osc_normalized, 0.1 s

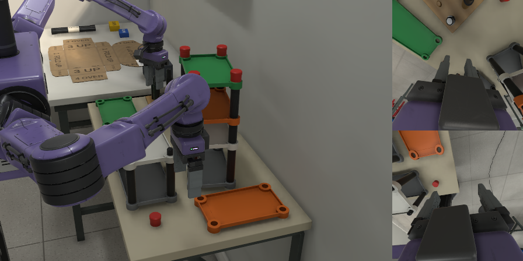R 400 -300 221, 0 0 -100, 0 -100 0, 94. L 485 327 185, 0 -1 -100, 54 -84 1, 38. Base. Camera 137 -1114 821, 29 83 -49, 95 -32 1

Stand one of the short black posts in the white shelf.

[0.000, 0.000, 0.000, 0.000, 0.000, 0.000, -1.00, 0.060, 0.101, -0.029, -0.005, -0.010, -0.087, 0.20, 0.000, 0.000, 0.000]
